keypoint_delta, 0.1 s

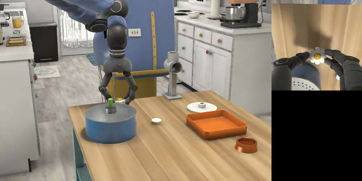R -76 470 1347, -1 100 0, 97 1 26, 44, tips 0 -33 176, 15 33 177, -15 33 178. Camera 538, 0 31 95, 100 1 0

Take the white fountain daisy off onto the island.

R499534500516501504487501497t500529489i500477493m500477493
